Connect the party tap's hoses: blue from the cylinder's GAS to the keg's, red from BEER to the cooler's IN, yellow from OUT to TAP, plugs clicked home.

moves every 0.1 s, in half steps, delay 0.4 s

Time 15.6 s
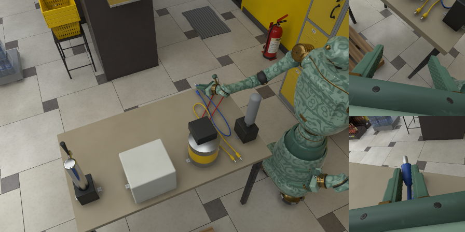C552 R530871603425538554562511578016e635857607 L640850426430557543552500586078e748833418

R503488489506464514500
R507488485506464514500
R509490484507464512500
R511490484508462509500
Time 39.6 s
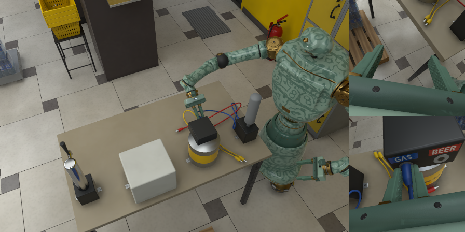C552 R532838508534558426409499458016e564812601 L647850435421557522527500596078e753833456

R498490508
R492480521498500501504
R484464539496502507500
R478450554495506515506
R478450552494508521500
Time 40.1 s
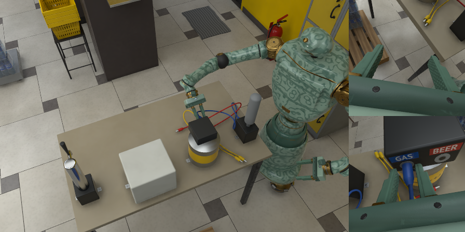C552 R532838509535558426410500457029e564812601 L647850435421557522527500596078e753833456

R485458542493508525506
R491468529493508529500
R494474521495510530504
R498480514498510527500
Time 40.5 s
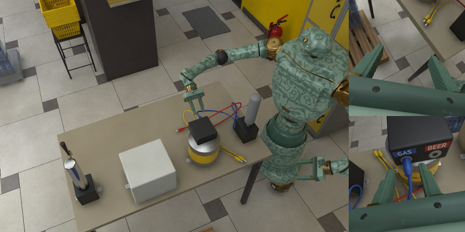C552 R528831516529558424409494460039e563810609 L647850435421557522527500596078e753833456

R500484508498504527500e507490533
R501492504499486537500
R501496502499468552500
R499500502499452565500
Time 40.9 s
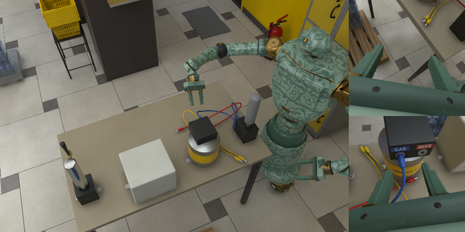C552 R526824523514559420410475465049e564808621 L647850435421557522527500596078e753833456

R500502500500444575504
R500500500499442579500
R502498501501442582500
R502500501501442582500
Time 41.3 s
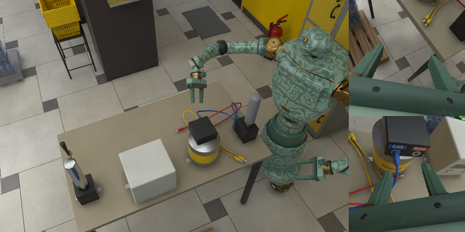C552 R526821524502559419425447459049e565808626 L647850435421557522527500596078e753833456

R502500501501442582504
R500500500499442579500
R500500500501442582500
R500500500501442582500
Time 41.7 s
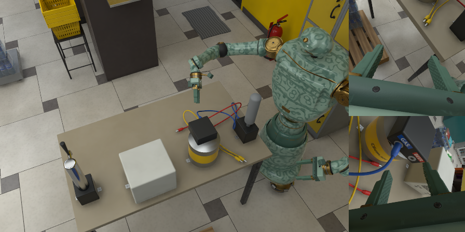C552 R526822524503559420480422441053e566811624 L647850435421557522527500596078e753833456

R502500501501442580503
R502498501501440582500
R500498500499440581500
R500500500499442581500
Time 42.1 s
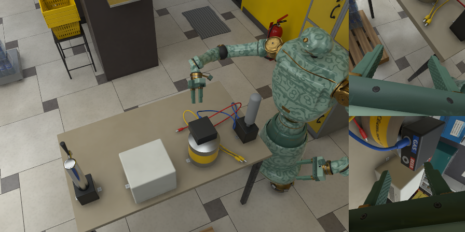C552 R526822524501560420562436454057e566814622 L647850435421557522527500596078e753833456

R499500502501442582504
R502500501501442580500
R502498501499442579500
R500500500499442581500
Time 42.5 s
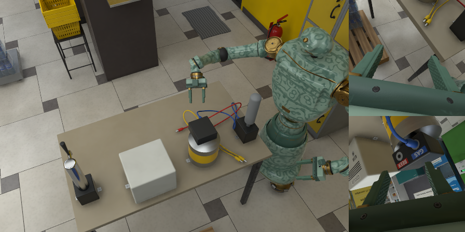C552 R526822524502560420599487493060e567818620 L647850435421557522527500596078e753833456

R500500500501442582504
R500500500501442582500
R502498501500444577500
R502500501499454565500
